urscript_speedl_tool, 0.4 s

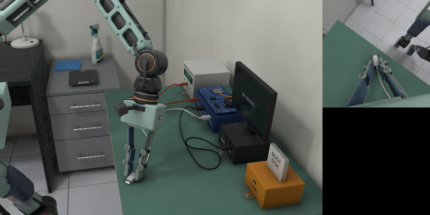R -66 563 704, -16 94 -31, -89 -1 45, 18. Base. Camera 587, 0 47 88, 100 -1 0

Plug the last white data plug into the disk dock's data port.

speedl(in_tool([0.001, 0.000, -0.002, -0.01, 0.00, 0.00]), a=5)
rq_move(255)
set_base([0.000, 0.000, 0.000])
